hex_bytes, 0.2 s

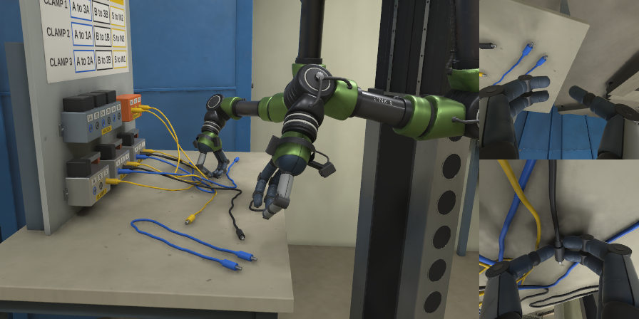R -80 404 1349, 14 98 -13, 69 0 73, 11, tips 0 -15 129, 12 13 130, -12 13 131. L 44 273 693, -39 92 -4, 9 0 -100, 26, tips 0 22 129, 12 -21 131, -12 -21 130. Base. Camera 405, 0 25 97, 100 -1 0

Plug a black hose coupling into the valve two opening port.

800800800800800800FFF80086E7C18007B37DB8007DA7DA800800800800800800CAF800800800800800800800800800800800800
